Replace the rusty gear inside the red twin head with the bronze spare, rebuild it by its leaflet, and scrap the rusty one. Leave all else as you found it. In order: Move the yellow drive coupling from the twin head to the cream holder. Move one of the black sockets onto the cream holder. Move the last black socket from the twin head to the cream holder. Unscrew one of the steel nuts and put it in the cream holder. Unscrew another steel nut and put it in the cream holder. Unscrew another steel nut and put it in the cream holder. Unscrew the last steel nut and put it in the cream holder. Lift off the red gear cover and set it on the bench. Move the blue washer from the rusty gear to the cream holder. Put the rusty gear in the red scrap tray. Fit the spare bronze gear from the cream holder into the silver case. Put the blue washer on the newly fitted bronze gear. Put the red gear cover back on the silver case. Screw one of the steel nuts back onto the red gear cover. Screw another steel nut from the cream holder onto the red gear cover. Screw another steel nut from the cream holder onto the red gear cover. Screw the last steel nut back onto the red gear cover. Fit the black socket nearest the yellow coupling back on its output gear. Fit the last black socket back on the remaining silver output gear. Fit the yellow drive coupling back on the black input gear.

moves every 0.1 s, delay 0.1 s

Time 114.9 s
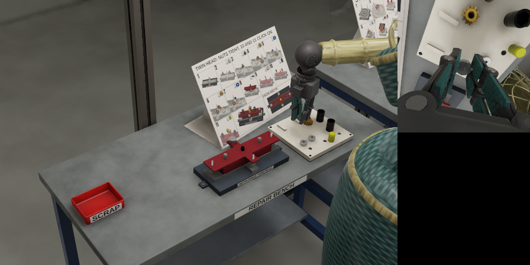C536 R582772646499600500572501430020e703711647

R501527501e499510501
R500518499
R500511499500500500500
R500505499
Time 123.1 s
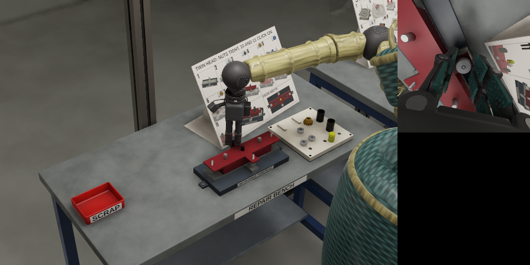C536 R523773618499600500508500600031e638710658

R500500500501527500500e498497499
R500500499500543500500
R500500499500549500500e499495499
R499499499500550500500e501497500
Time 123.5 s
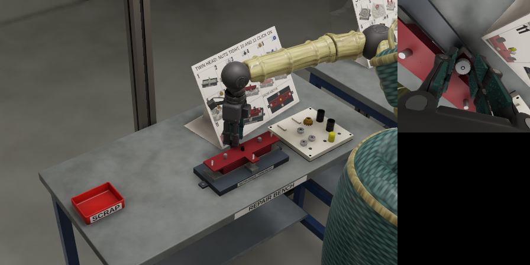C536 R523773618500600501543499590031e637708657

R500500499500550500500e501498500
R500500500501550500500
R500500500501550500500e500493499
R499499499501550501500e501498500
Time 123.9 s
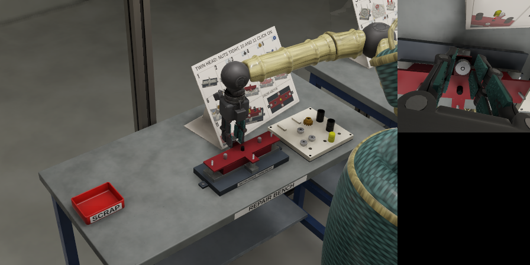C536 R523773618500600501593500536031e637706657

R500500499500550501500
R500500500500550500500e500494499
R500499500500550500500e500495499
R500499500501550500500e500495499
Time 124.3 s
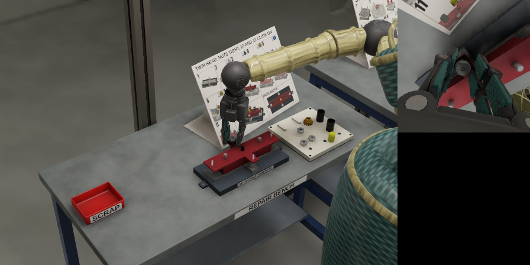C536 R523773618500600501592501462031e637704657

R500499500501550500500
R500500499500550500500e499494499
R499500499500550501500
R500500500500550501500e501495499
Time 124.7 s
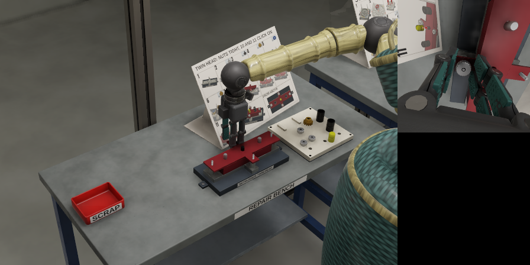C536 R523773618500600501540501409031e637702656

R500499500500550500500e500496499
R500500500500550500500e500495499
R500500499500550500500e498493498
R500499499500550500500e499493498
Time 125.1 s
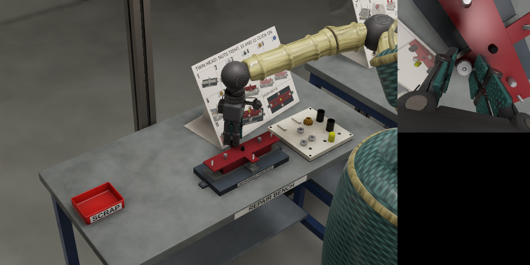C536 R523773618500600501466501406031e637699656

R500499500501550500500e499493498
R500500500501550500500
R499500499500550501500e499492498
R499499499500545501500e500495499
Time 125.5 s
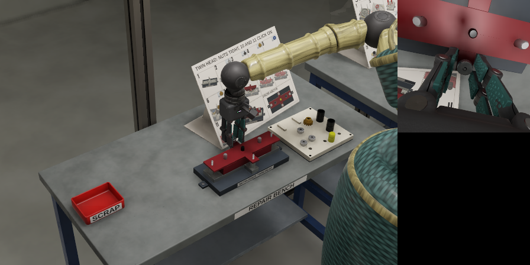C536 R523773618500600501410501456031e636695655

R500499500500527500500
R500500500500509500500
R500500499
hold
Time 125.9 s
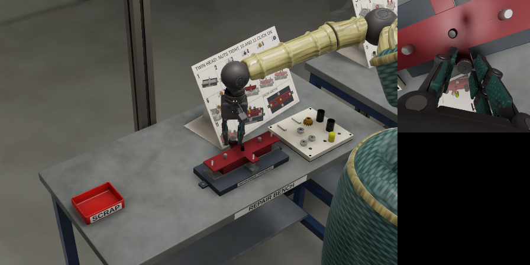C536 R523773618500600501400500497031e636694654

hold
R500500500500500500469
hold
hold
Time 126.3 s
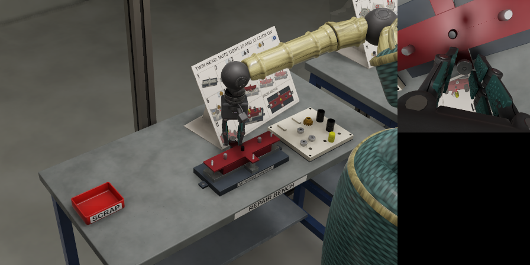C536 R523773618500600501400500497029e636694654

hold
hold
R501499500500487500500
R501499500500466499500e501506502
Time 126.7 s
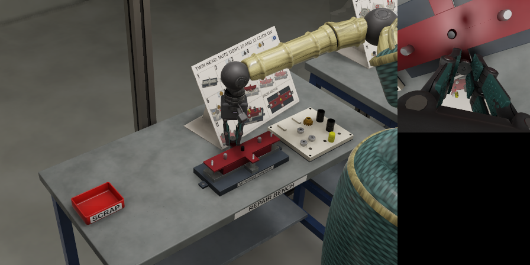C536 R523773617499600501400500497020e636694654

R501499501500453499500
R501499501500450499500e501508502
R501499501500450499500
R501499501500450499500e501508502
